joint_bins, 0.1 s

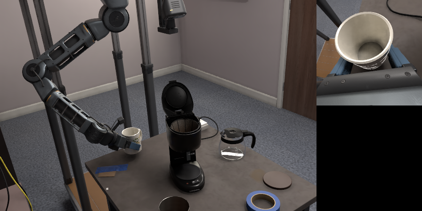R joints 102 68 -142 108 -74 58 -111, 456 -68 61, -22 74 -63, 96 28 0, 80. Torso joints 431. Camera 1639 -557 819, -80 44 -41, 52 85 -9

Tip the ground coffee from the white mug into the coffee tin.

128 126 126 125 127 127 126 189 128
